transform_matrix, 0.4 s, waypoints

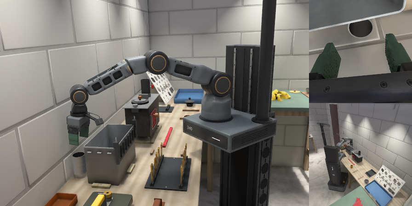R 667 -179 178, 8 -9 -99, 72 70 0, 74. Base. Camera 953 880 594, -51 -82 -26, -84 54 -4
matrix: -0.692 0.717 0.084 0.667 0.712 0.697 -0.086 -0.179 -0.120 0.000 -0.993 0.178; gripper: 0.074
base: 0.000 0.000 0.000

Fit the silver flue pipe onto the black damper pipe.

matrix: -0.686 0.723 0.083 0.671 0.718 0.691 -0.087 -0.184 -0.120 0.000 -0.993 0.092
